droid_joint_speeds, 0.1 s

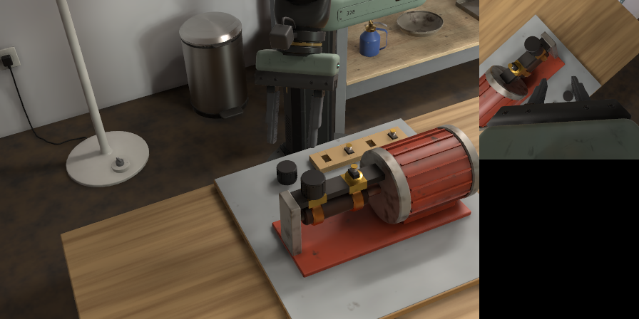R joints 28 40 -9 81 7 31 -1, 627 -393 139, 38 -29 -88, -60 -80 0, 48. Torso joints 520. Camera 1266 -674 706, -72 22 -65, 36 93 -8

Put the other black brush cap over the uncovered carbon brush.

[0.69, 0.06, 0.71, 0.29, 0.08, -0.03, -1.25, 0.56, 0.000]
